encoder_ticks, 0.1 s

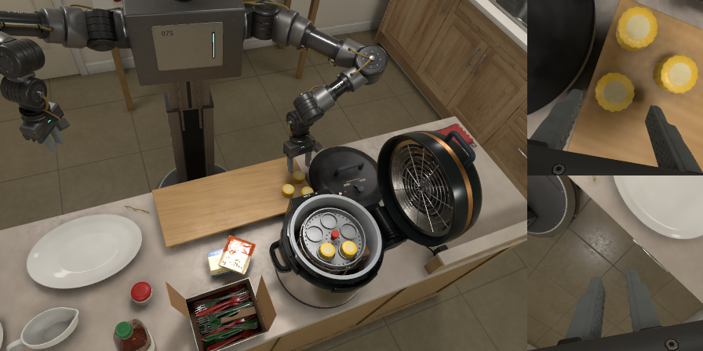R joints 145 64 -132 132 -83 22 88, 368 -423 351, 0 0 -100, 89 -46 0, 22. L joints 91 52 -122 130 -64 -36 -3, 419 345 119, 29 7 -95, 24 -97 0, 64. Torso joints 928. Base. Camera 1152 -90 1245, -52 21 -82, 24 97 10
3698,2773,551,3545,1105,2303,3054,22,3088,2639,665,3528,1316,1643,2019,64,928,0,0,2048

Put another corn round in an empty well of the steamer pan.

3698,2773,551,3545,1104,2303,3054,22,3084,2640,666,3523,1321,1642,2010,64,928,0,0,2048
